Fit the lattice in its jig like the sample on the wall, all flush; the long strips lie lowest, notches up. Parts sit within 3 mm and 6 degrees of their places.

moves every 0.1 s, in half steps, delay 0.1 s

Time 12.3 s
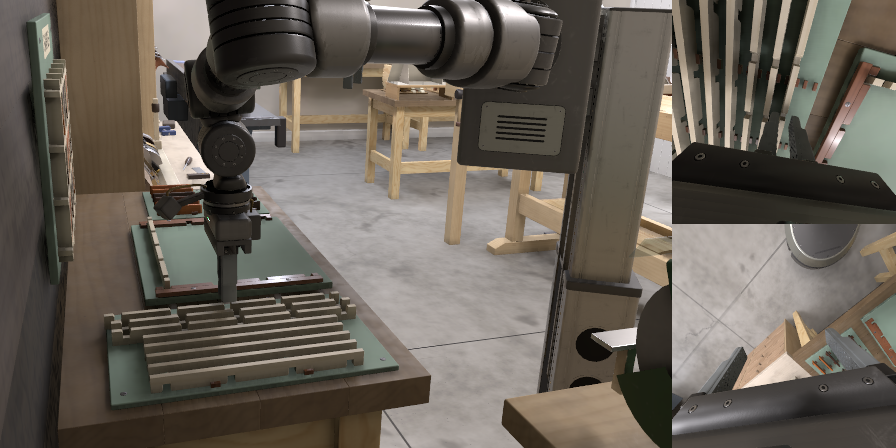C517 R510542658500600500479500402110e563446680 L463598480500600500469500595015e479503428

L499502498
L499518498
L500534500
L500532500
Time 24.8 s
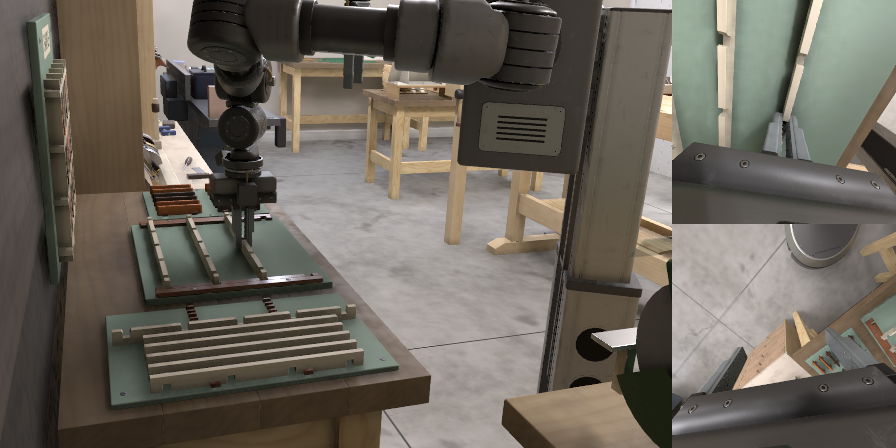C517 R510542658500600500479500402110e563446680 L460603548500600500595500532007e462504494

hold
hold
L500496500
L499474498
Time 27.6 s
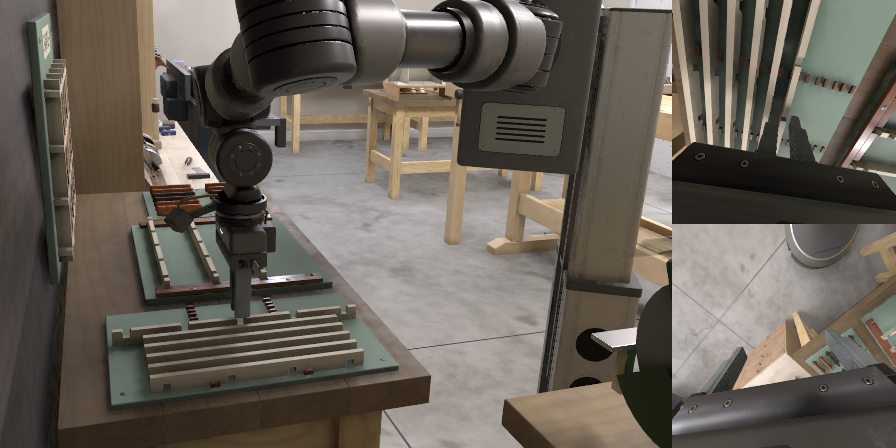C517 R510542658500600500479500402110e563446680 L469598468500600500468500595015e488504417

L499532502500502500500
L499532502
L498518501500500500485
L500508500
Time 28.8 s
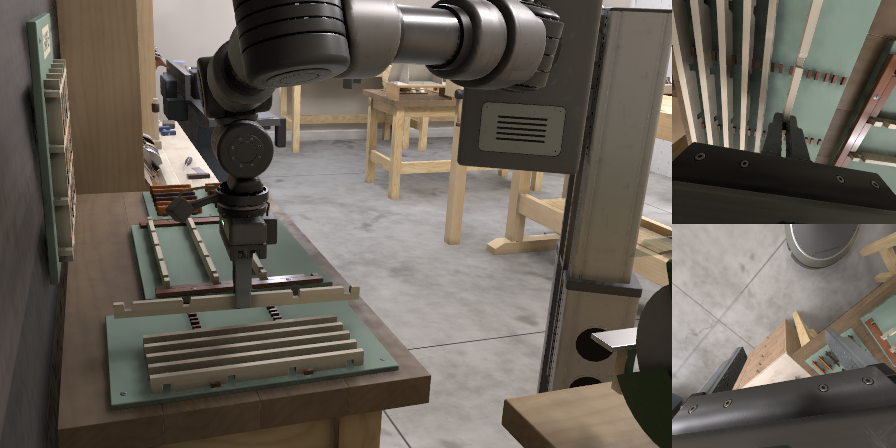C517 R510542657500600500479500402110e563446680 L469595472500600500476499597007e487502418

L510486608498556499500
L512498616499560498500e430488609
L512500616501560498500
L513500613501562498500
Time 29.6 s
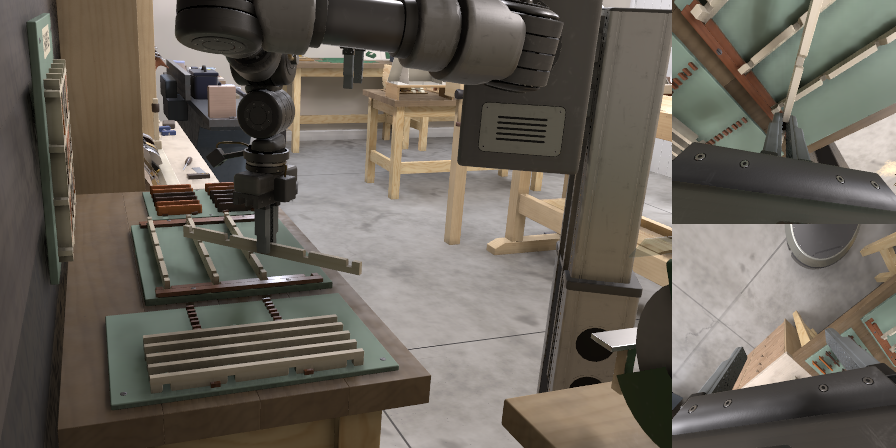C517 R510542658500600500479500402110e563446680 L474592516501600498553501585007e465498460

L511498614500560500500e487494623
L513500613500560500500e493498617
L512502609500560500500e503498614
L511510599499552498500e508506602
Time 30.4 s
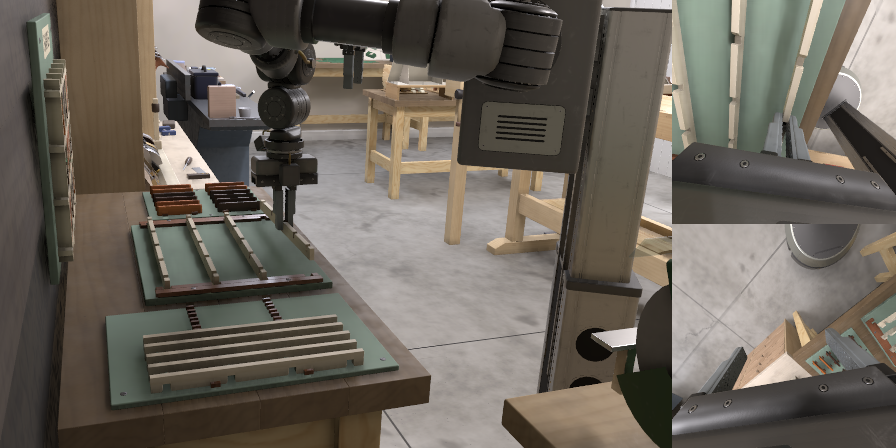C517 R510542658500600500479500402110e563446680 L478597553501600497595500532007e463499502

L499508498500500500500
L499500498
hold
L500500500
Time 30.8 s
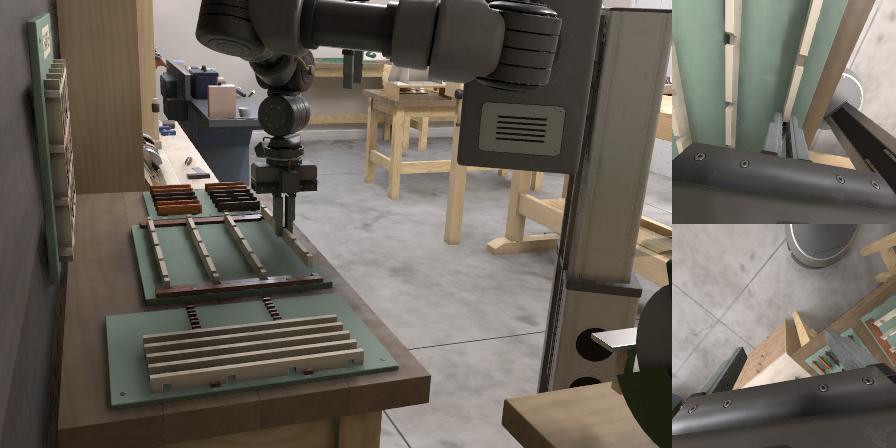C517 R510542658500600500479500402110e563446680 L478599553501600497595500532007e463502503

L500504500
L500510500
L499512502
L499512504
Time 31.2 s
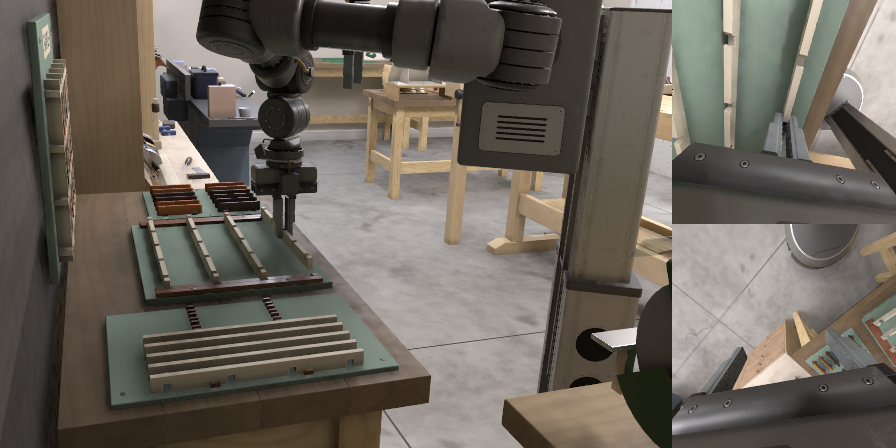C517 R510542658500600500479500402110e563446680 L478600553501600497595500532007e463502504

L499510504502500501500
L499510504
L499510502504500501500
L499510502504500501500
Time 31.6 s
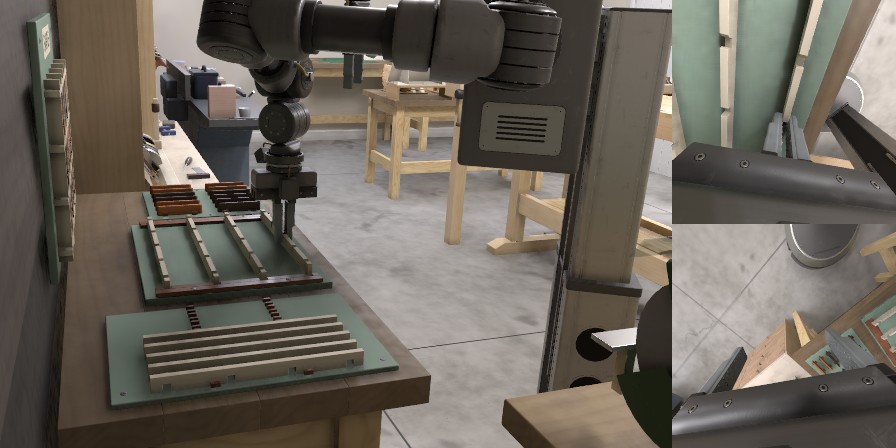C517 R510542658500600500479500402110e563446680 L478602554500600498595500532008e463504504

L500508500
hold
hold
hold
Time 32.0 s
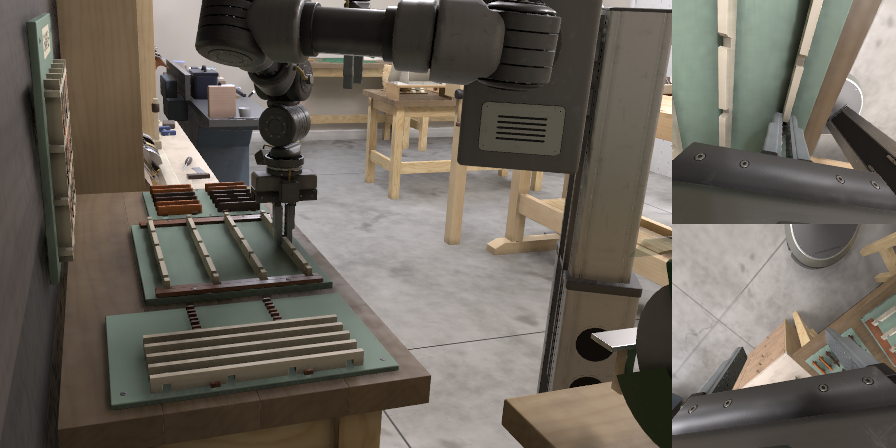C517 R510542658500600500479500402110e563446680 L478603554500600500595500532008e463505502

hold
L501504502500500500510
L501504502500500500508
hold
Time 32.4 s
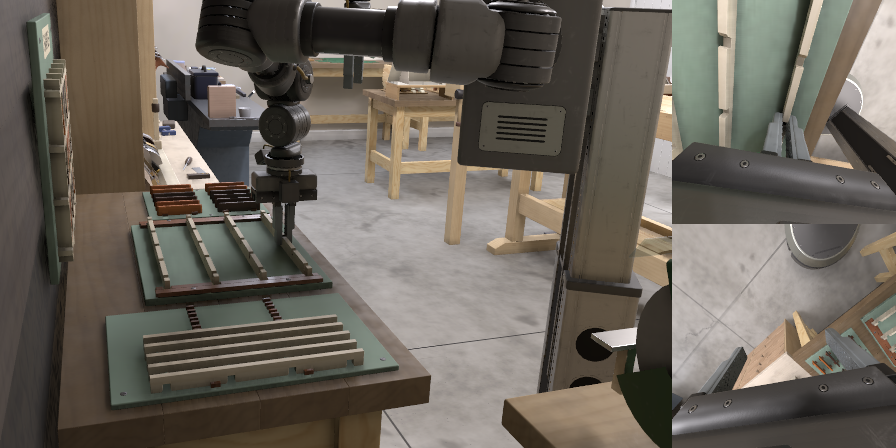C517 R510542658500600500479500402110e563446680 L478603554500600500595500532008e463505503

L498502501
L499486498
L498460494
L498450471500490500500
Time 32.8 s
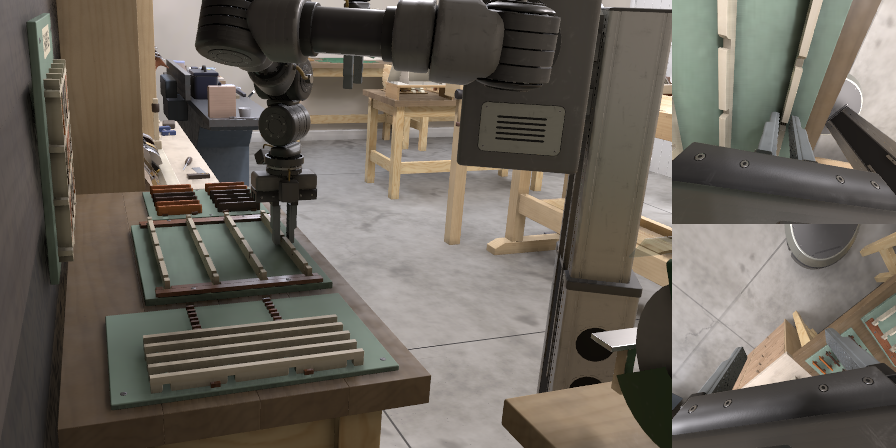C517 R510542658500600500479500402110e563446680 L478602554500600500595500532015e463505503

L497458436500470500500
L495476406500454500500
L491490388500446500500
L491498381500442500500e500496383
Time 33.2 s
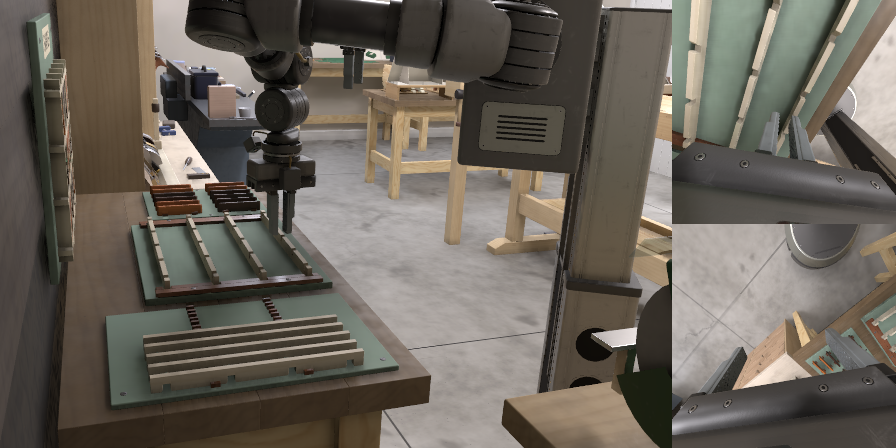C517 R510542658500600500479500402110e563446680 L477594541500600500586500552015e462500491

L491500381500440500500e508496381
L494500383500440500500e516498378
L493500385499440498500e524502378
L491500381499440498500e534502377
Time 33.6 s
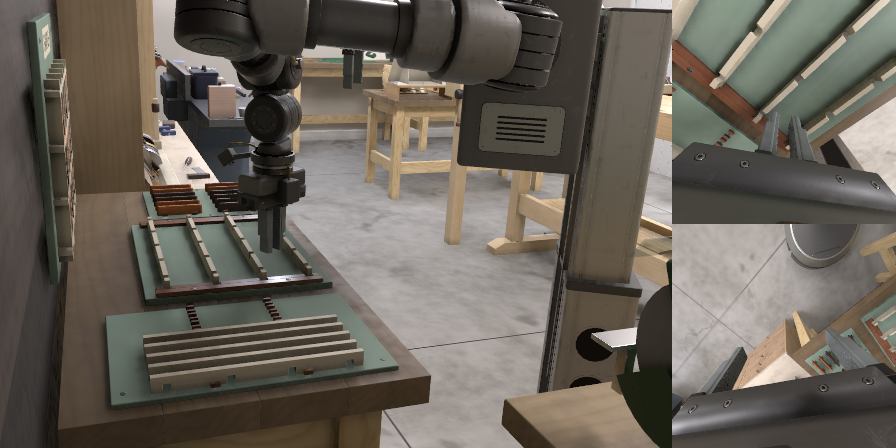C517 R510542658500600500479500402110e563446680 L475594517499600500558500582015e463499467

L491500381500440500500e543502379
L492500383500440500500e551500378
L492500383500442500500
L493500385498442501500
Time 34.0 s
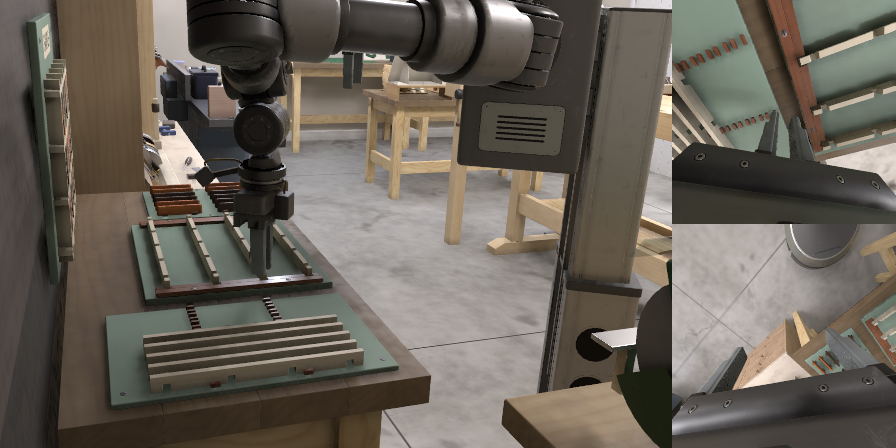C517 R510542658500600500479500402110e563446680 L473594494500600501519499598015e471499442

L495500385498442501500
L494502389500444500500
L494506397500450500500
L493512421500464500500
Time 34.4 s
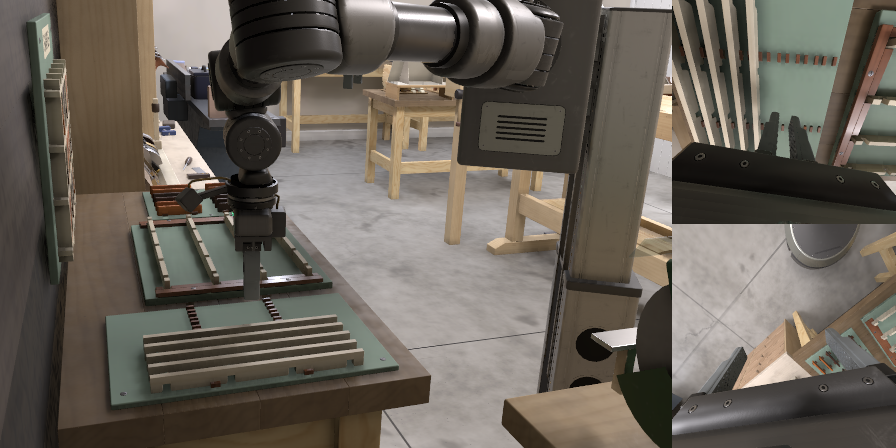C517 R510542658500600500479500402110e563446680 L472595471500600501480499598015e486501420

L495522449498482501500
L497522476498494501500
L500512492
hold
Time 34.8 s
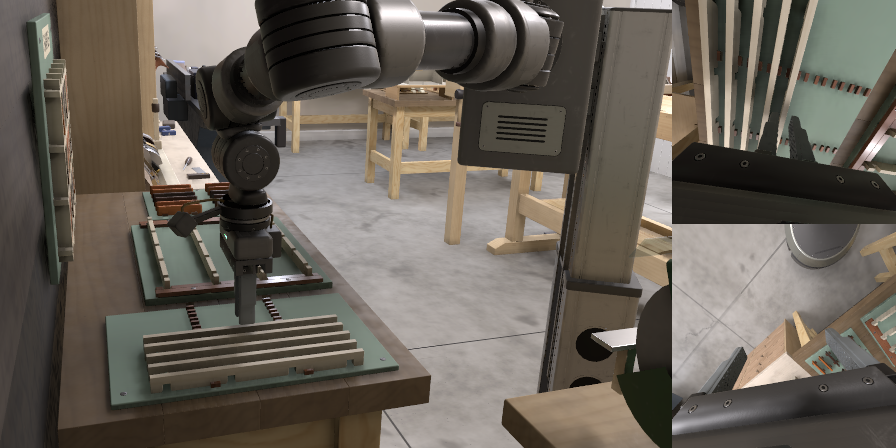C517 R510542658500600500479500402110e563446680 L471598462500600500468500595015e493504412

hold
hold
L498514501
L498528501
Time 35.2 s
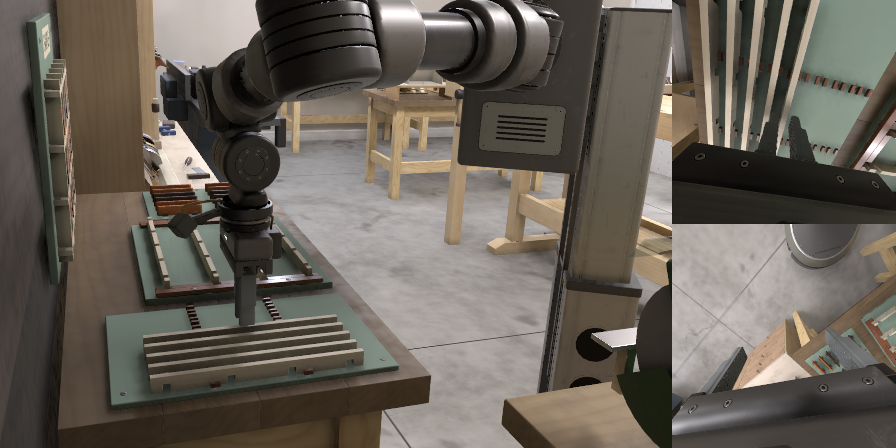C517 R510542658500600500479500402110e563446680 L471598462499600500468500595015e494504412

L500528500499500498500e492504507
L500516500e495502504
Le497498503
hold
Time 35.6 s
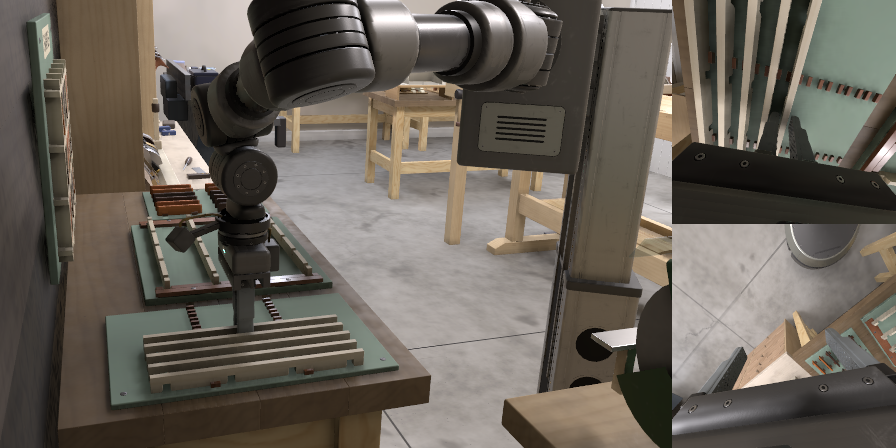C517 R510542658500600500479500402110e563446680 L470603462500600500468500595015e492506413

L502500499500500500485
hold
L500500500
hold
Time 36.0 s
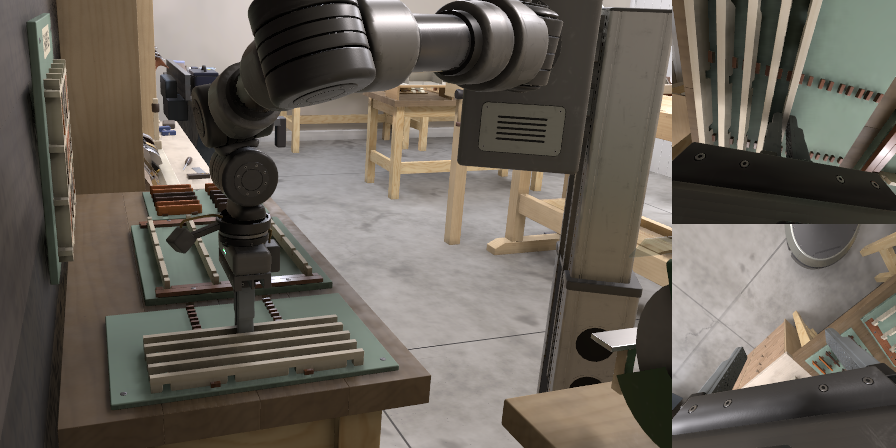C517 R510542658500600500479500402110e563446680 L471603462500600500468500595008e492506413

L500494500
L500474500
L500452506
L491446534
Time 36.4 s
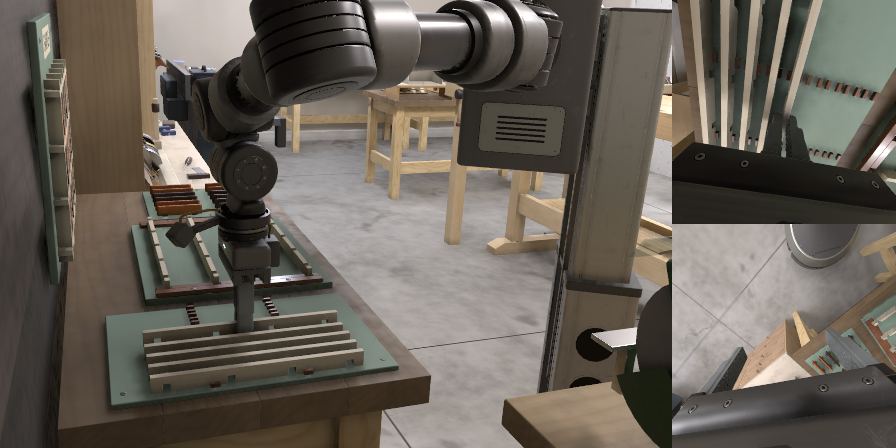C517 R510542658500600500479500402110e563446680 L471600462500600500468500595007e493505413

L483454568
L474472594
L470488607e423482592
L469498612e426488600
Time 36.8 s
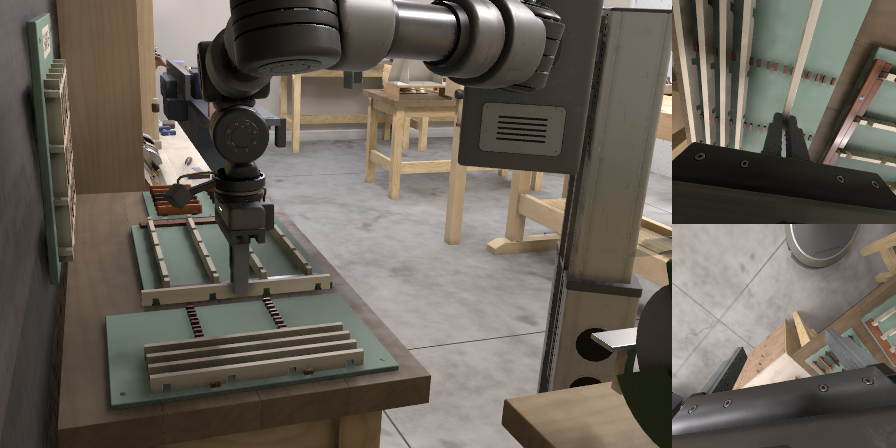C517 R510542658500600500479500402110e563446680 L467592476500600500468501595007e485500421

L471500611e434492599
L473500611e443496601
L471500611e450498603
L471498611e456500605
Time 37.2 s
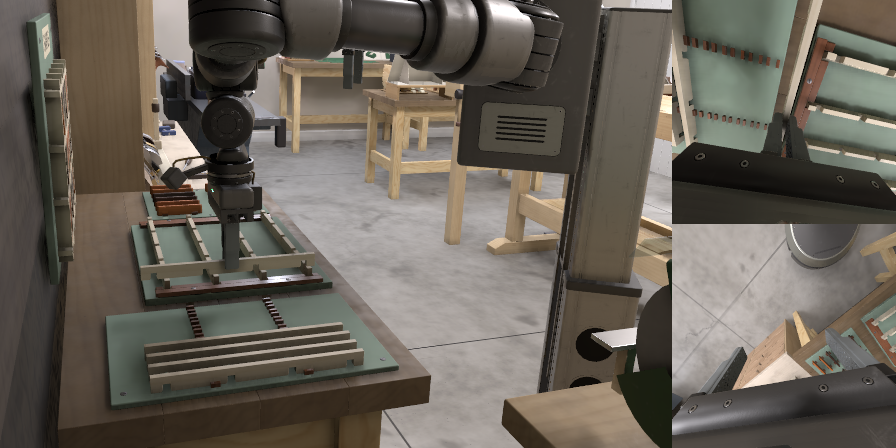C517 R510542658500600500479500402110e563446680 L461592498501600500468501595007e472498441

L469498612e463498607
L471500611
L471500611
L471500611
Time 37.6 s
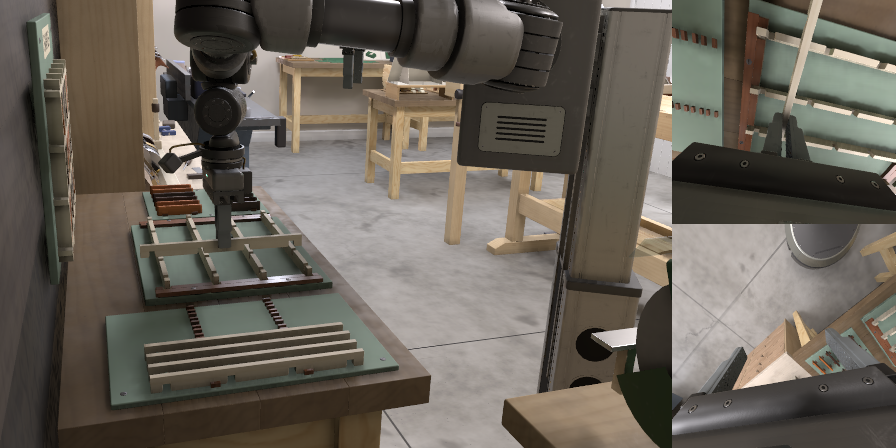C517 R510542658500600500479500402110e563446680 L455592520501600499468501595007e464498463

L469498612
L471500611
L470500609
L471498611
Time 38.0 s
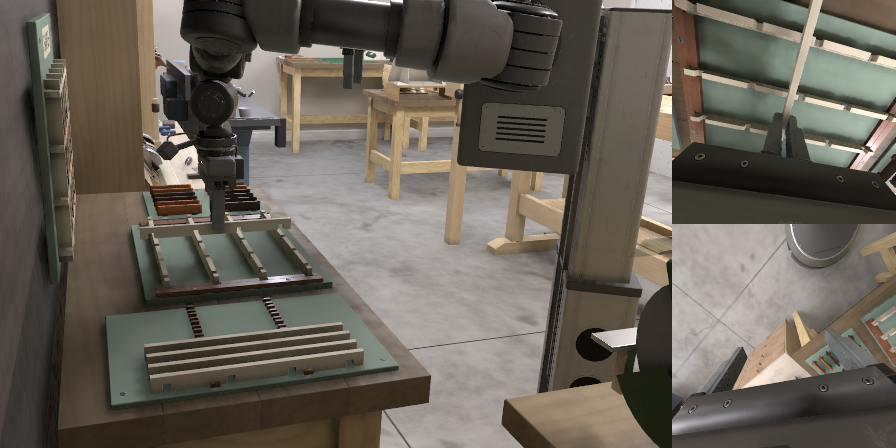C517 R510542658500600500479500402110e563446680 L449592542501600499468501595007e461500485

L470498609
L470500609
L470502607
L472504600
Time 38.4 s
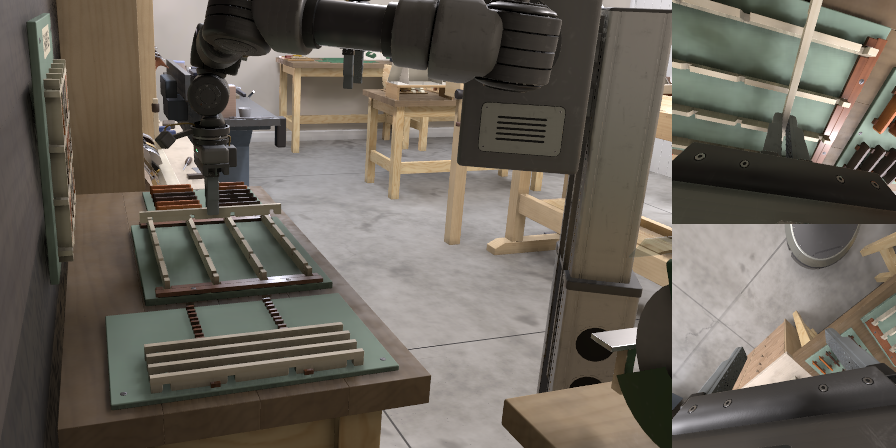C517 R510542658500600500479500402110e563446680 L443592564501600499468501595007e465502509

L475508585
L482516560
L490520534
L494516514
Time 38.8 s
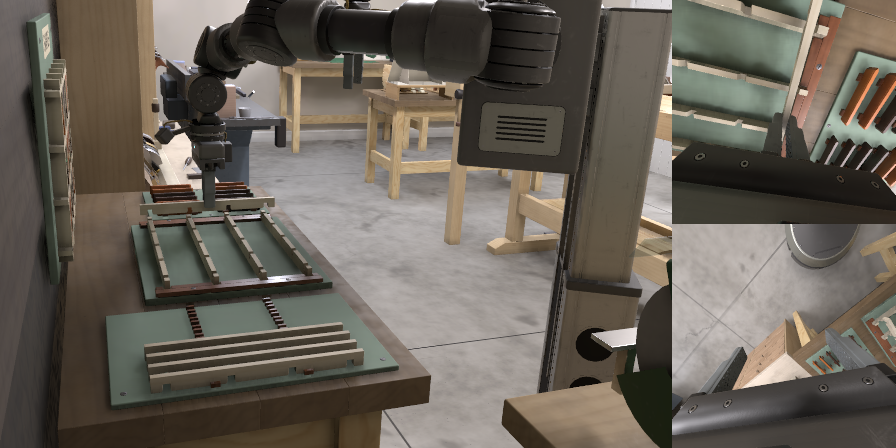C517 R510542658500600500479500402110e563446680 L440594580501600499468501595007e474506531

L497506503501500502500
hold
hold
hold
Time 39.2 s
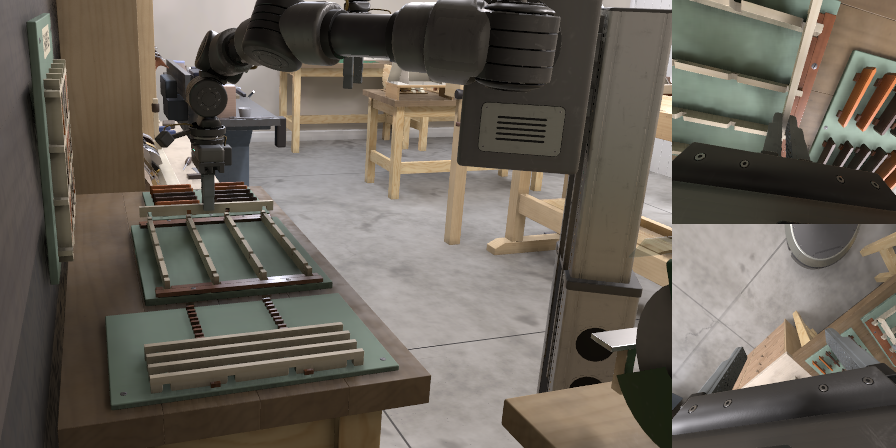C517 R510542658500600500479500402110e563446680 L439596581500600500468500595007e476508535

L501504498
L501510496
L501514498502500499500
L499516498
L500518500
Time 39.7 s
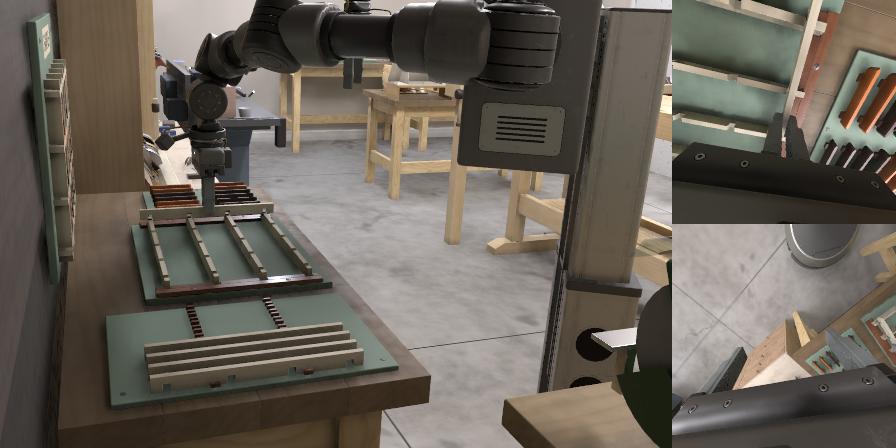C517 R510542658500600500479500402110e563446680 L439597580500600500468500595007e476509534

L500518500
L500518500
L500516500
hold
